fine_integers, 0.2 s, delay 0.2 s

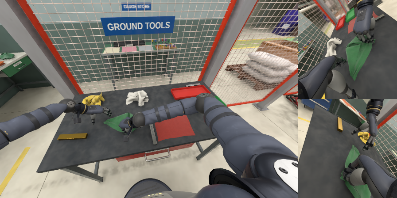R 463 40 866, 1 0 -100, 66 75 1, 0, tips 14 41 125, 22 51 126, 4 49 126, -13 47 122, -28 49 109. L 579 190 903, 1 0 -100, -34 94 0, 96, tips 15 12 123, 21 -106 124, 4 -106 125, -12 -107 121, -28 -105 102. Base. Head -15 45. Camera 128 -21 1479, 68 -18 -71, -26 -97 0
46325,3950,86565,10979,29333,48,0,1434,4094,12453,2184,5051,12573,414,4877,12612,-1264,4728,12202,-2751,4904,10908,57925,18964,90325,-5428,30879,-8,9600,1483,1201,12304,2112,-10586,12410,376,-10602,12511,-1240,-10664,12150,-2770,-10467,10200,0,0,0,-2603,7859

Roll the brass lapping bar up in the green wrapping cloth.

46346,3950,86540,11012,29352,36,0,1963,7698,10544,1866,2940,11591,483,3721,11959,-1264,4721,12202,-2743,4900,10909,57974,18560,90152,-2591,31246,-25,7062,1498,-598,12439,2102,-8583,12548,380,-8814,12512,-1233,-8884,12158,-2777,-9248,10810,0,0,0,-2588,7867
